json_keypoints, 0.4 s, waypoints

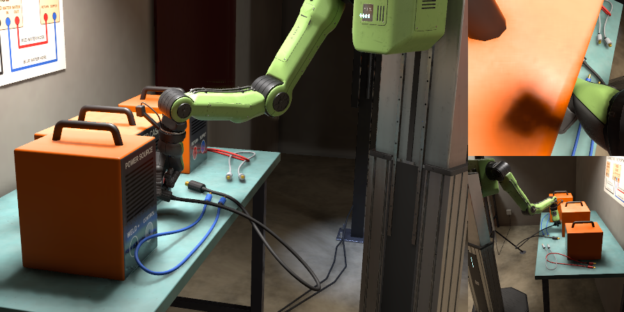R 563 -294 65, 57 13 -81, -68 -47 -56, 11, tips -5 35 119, 22 54 123, 6 67 126, -10 43 55. Base. Camera 1431 1018 588, -63 -73 -27, -76 65 1
{"arm": {"points": [495.2, -309.7, 162.1, 573.9, -286.8, 73.1, 553.0, -301.2, 56.2], "thumb": [-5.1, 35.2, 119.2], "index": [22.4, 54.3, 122.8], "middle": [5.5, 67.0, 126.2], "ring": [-10.1, 42.9, 55.3]}, "base": [0.0, 0.0, 0.000]}

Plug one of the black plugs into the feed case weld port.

{"arm": {"points": [497.5, -312.2, 162.3, 572.5, -291.8, 70.4, 558.8, -301.2, 59.3], "thumb": [8.9, 64.2, 108.2], "index": [21.4, 46.3, 118.8], "middle": [5.0, 46.1, 116.3]}, "base": [0.2, 0.0, 0.000]}
